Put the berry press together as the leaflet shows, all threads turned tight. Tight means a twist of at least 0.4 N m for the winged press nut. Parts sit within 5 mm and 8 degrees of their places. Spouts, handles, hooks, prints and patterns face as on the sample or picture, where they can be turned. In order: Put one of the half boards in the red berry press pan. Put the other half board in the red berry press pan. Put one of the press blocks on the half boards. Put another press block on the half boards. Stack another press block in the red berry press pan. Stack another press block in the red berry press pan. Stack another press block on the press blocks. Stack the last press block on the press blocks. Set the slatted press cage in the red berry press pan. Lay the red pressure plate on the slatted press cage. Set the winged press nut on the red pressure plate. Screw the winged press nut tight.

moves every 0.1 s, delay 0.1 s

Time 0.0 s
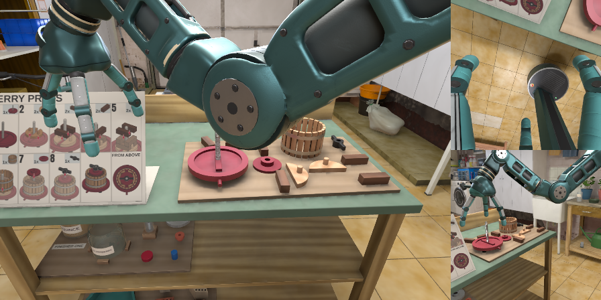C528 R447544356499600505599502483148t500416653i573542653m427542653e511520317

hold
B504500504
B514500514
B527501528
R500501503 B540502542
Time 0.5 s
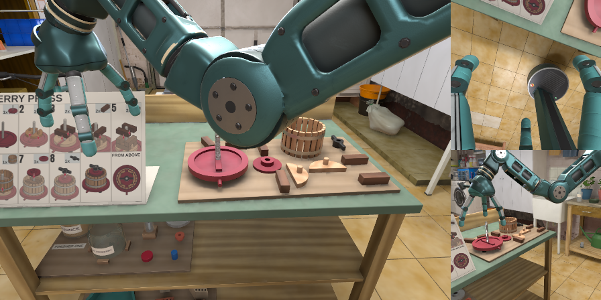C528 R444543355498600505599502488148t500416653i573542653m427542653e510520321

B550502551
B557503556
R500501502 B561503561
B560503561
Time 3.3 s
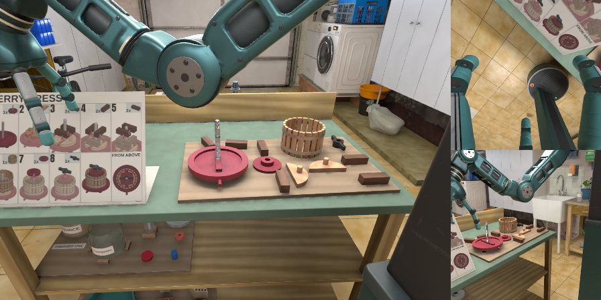C528 R418544360497600504597502523148t500416653i573542653m427542653e493520349

hold
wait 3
R502496501t500505500i495497500m505497500
R505492501500501502500t500511500i491495500m509495500
R514492504501503506500t500511500i490494500m510494500
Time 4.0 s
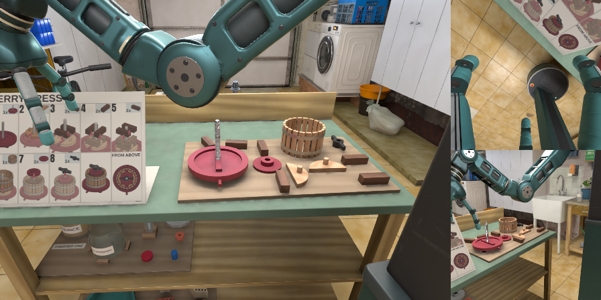C528 R419542360497600504597503522145t500419653i570540653m430540653e493521349

R524496507502505509500t500509500i491495500m509495500
R534503511503506513500t500506500i491495500m509495500
R541510513503507515500t500505500i491495500m509495500
R545513514503508516500t500506500i491495500m509495500
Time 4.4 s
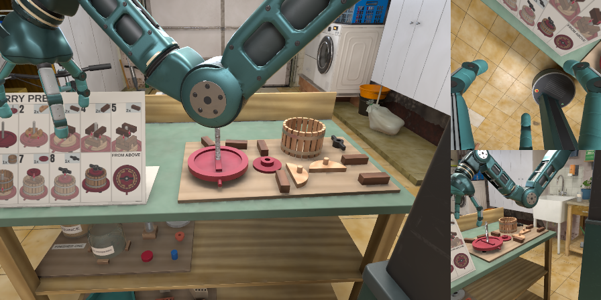C528 R430542364480598508597518515119t500431653i558533653m442533653e509535348

R545514515504509515500t500507500i491495500m509495500
R547515515504510514500t500508500i490494500m510494500
R549515516503510512500t500508500i490494500m510494500
R551515516503511510500t500508500i490494500m510494500
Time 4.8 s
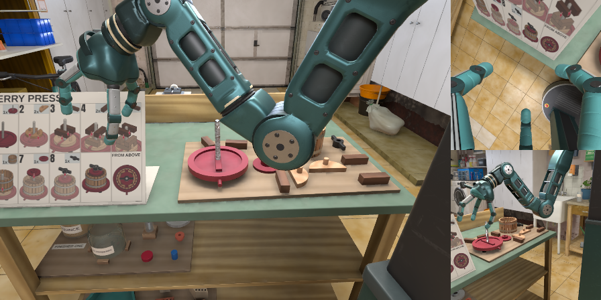C528 R450548372460590516592540503096t500439653i547527653m453527653e538548342

R551516516503511509500t500508500i490494500m510494500
R551516517503511506500t500508500i490494500m510494500
R551516517503512504500t500508500i489494500m511494500
R550517517502512502500t500511500i489494500m511494500
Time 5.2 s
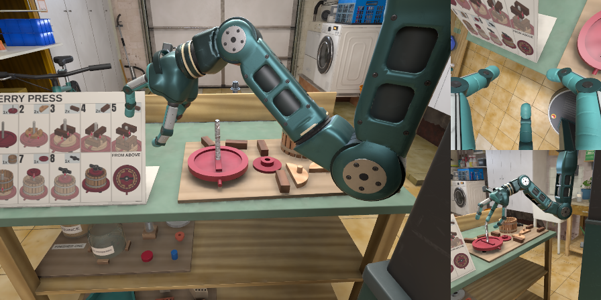C528 R472554380453584527585551490072t500449653i535520653m465520653e562550329

R550517517501512501500t500512500i489493500m511493500
R546515516501512499500t500512500i493496500m507496500
R529509510501508499500t500513499i494497499m505497499
Rt500513499i496498499m504498499
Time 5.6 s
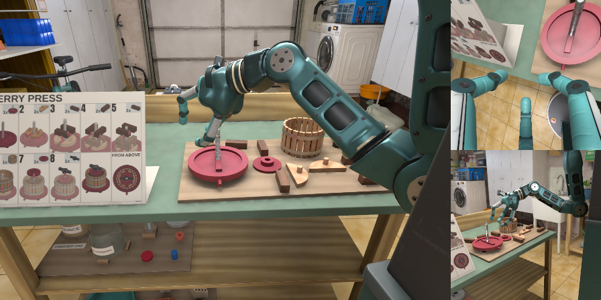C528 R492561388457583536582552476045t500463653i524514653m476514653e571547315

Rt500503499i495497498m505497498
Rt500511496i482490492m518490492
Rt500503500i500500501m501500500
Rm497502502
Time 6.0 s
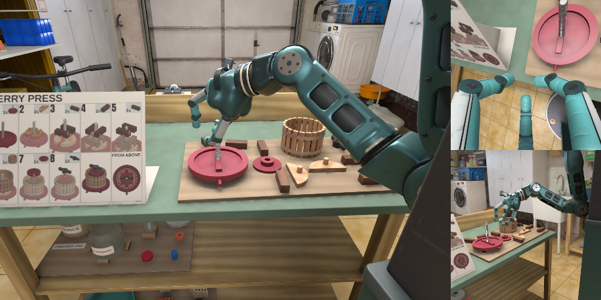C528 R493561388458583536582552476022t500475650i514508649m486508649e571547315

R503499501t500500502
R508497506499502498500i504502501
R515495513497504497500
R524492522495507497500
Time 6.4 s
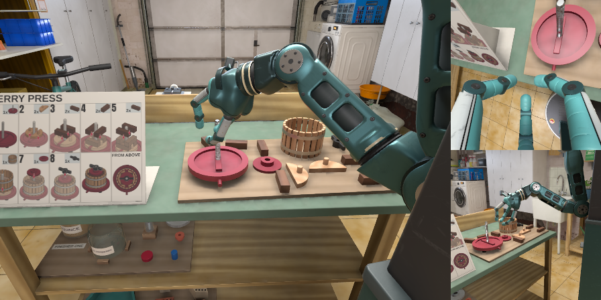C528 R495560390460584536582551473031t500476652i521512653m480512652e568547316

R533491527494509496500
R540493528494510496500
R544498527494510497500
R545504523494509498500
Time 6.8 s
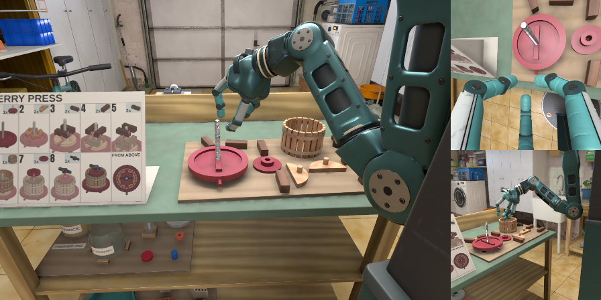C528 R510557402469589534580544459031t500476652i521512652m480512652e559549323

R546511520495509499500
R545518516496509501500
R544524513496509502500
R542530510497509502500
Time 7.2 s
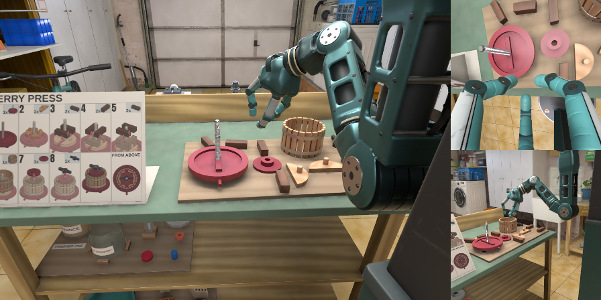C528 R530563410472591531573541445031t500476652i521512652m480512652e555550325

R540533507499508503500
R538536504500508503500
R537537503501508503500
R534536501502507503500
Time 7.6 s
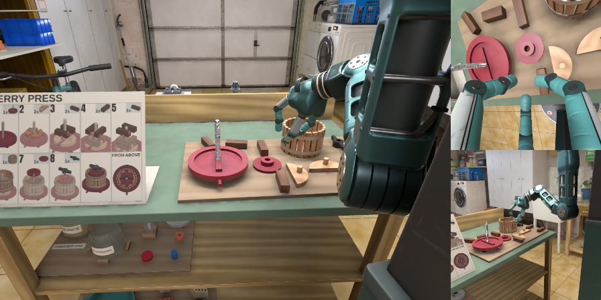C528 R548578414471590532564543436031t500476652i521512652m480512652e552549324

R529532500502506503500
R520523500501504502500
R512513500500503501500
R505506500
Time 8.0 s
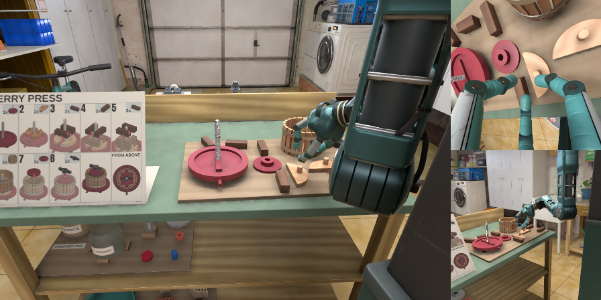C528 R559590414469588536556548433031t500476652i521512652m480512652e551550326

hold
R500500500500500499500
hold
R500501500
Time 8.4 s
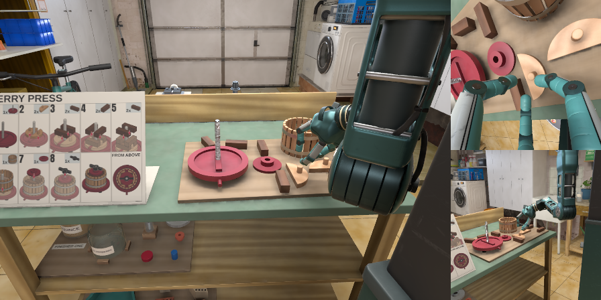C528 R559591414470588537556547432031t500476652i521512652m480512652e551550326

R499505501
R498511503
R498518504
R498521505
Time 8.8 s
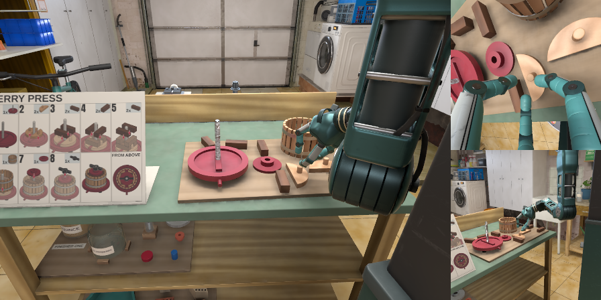C528 R559595415470588537556547432031t500476652i521512652m480512652e551550326

R497520505
R497516504t500504500i496498500m504498500
R499511502t500509500i491495500m508495500
R499506500t500511500i490494500m510494500
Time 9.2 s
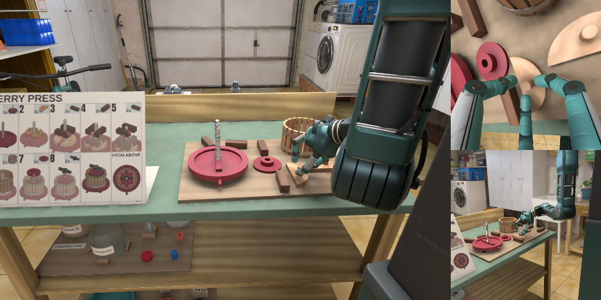C528 R558603417470588537556547432028t500478652i519511652m481511652e552550328

Rt500501500i497498499m503498499
Rt500504498i494496497m506496497
Rt500508495i489494493m510494493
R500500501m511494494
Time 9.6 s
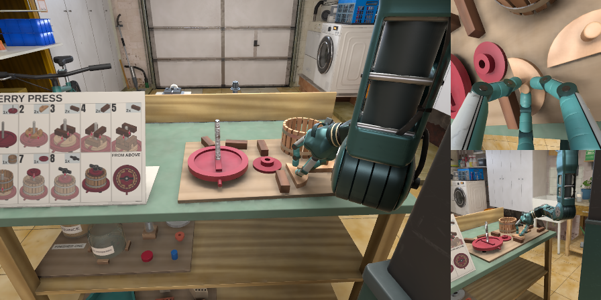C528 R558604417470588537556547432014t500484652i513508652m487508652e552550328

Rt500505498i492495496m508495496
hold
hold
R499494500
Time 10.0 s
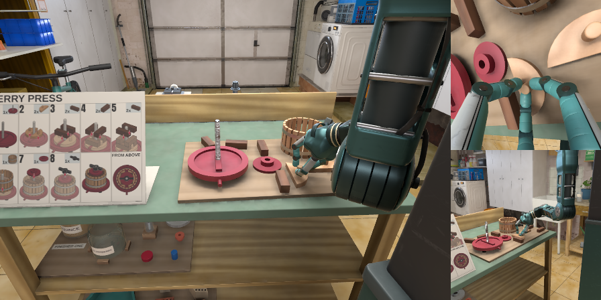C528 R558604417470588537556547432013t500485651i513507652m488507651e552550328

R496488501
R489480502
R482472505501500500500
R473468507
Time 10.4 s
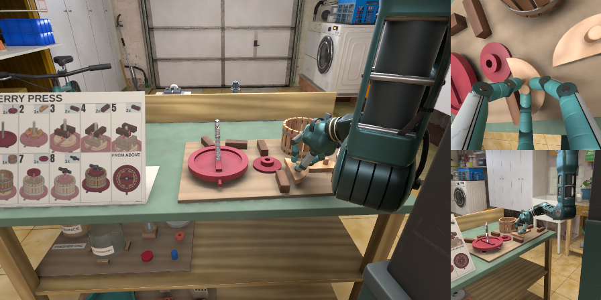C528 R554597418470588537556547432013t500485651i513508652m488507652e552550325

R465468509
R459472511t500506497i490495495m509495495
R457476512t500507497i489494494m511494494
R455483513t500508496i488493493m512494493
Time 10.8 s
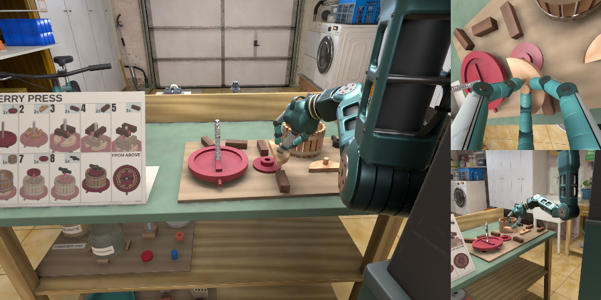C528 R538584422471588537556547432013t500485651i513507652m488507652e554550324

R453491513500499501500
R453500512
R456508511t500507497
R463514509
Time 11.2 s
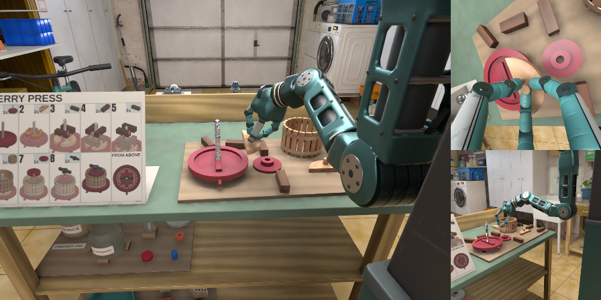C528 R518582427470588537557547432012t500486651i513507651m488507651e557550330

R471518505
R482516502
R492511500
R497506499t500505498i490495495m510495495
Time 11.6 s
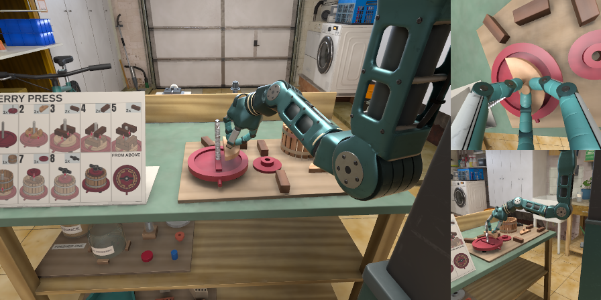C528 R507588428470588537556547432012t500486651i513507651m488507651e556550333

Rt500504498i492496495m508497496
Ri491496496m508497496
Ri491496496m508497496
Ri491496496m508497496
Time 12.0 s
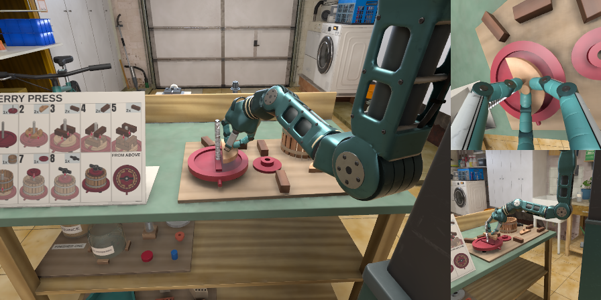C528 R506590428470588537556548433013t500485651i513507652m488507651e556550333

R500503501499500499500i491496495m508497496
R500506501497500497500i491496495m508497496
R499510502496500497500i491496495m508497496
R499513502495500497500i491496496m509497496
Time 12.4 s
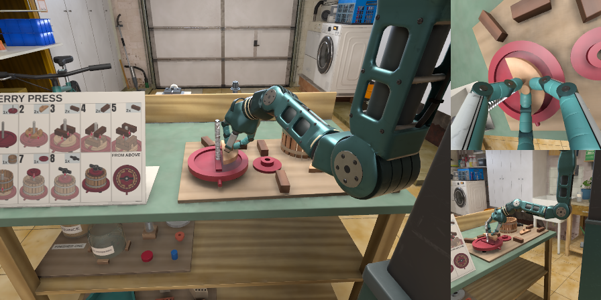C528 R506591428472590534558544431013t500485651i513507651m488507651e555550335

R498512500i491496496m509497496
R497509500498500499500i491497496m509497496
R498506500499500499500i491496496m509497496
R499502500t500503499i492497496m508497496
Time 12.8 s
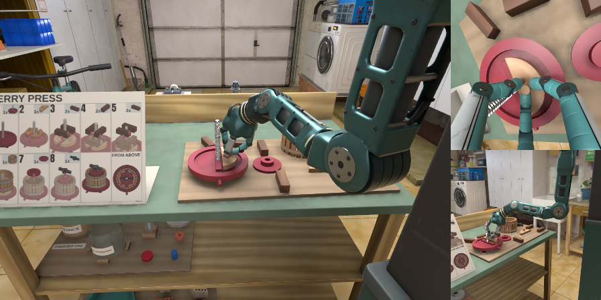C528 R506596429475592530559539429013t500485651i513507652m488507651e554550337

Ri492497496m507498497
Rt500502499i494498497m505499497
R500498500t500501499i498499499m502499499
R500497500t500500499i501500500m499500500
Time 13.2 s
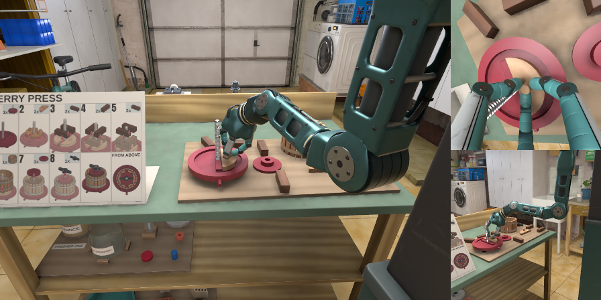C528 R505597429475592530559539429013t500485651i513508652m487507651e554550337

R500496500t500499500i501501500
R500496500t500498500i501501500m499501500
R500497500t500497500i502501500m498501500
Rt500497500i503502500m497502500
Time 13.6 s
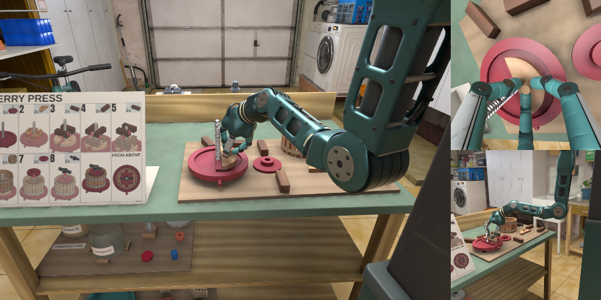C528 R505595429475592530559539429017t500483651i515509652m486508652e554550337

Rm497502500
Rt500498501i503502500m497502500
Rt500496501i503502500m496502500
R503496498t500496501m497502501
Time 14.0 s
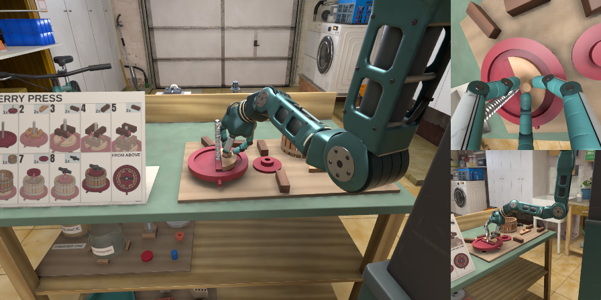C528 R505595429475592530559539429024t500480652i518510652m483510652e554550337

R507492497501501500500
R517489496502505501500
R528488496504509502500
R538491497506512503500
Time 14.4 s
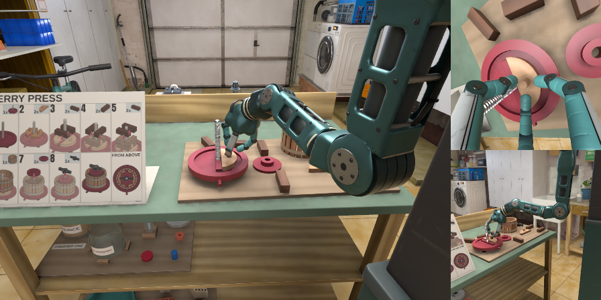C528 R511591428475591534555542427030t500477652i520511652m480512653e556550332

R543495499507515503500
R546497500508516501500
R546497500508517500500
R548497500505517500500
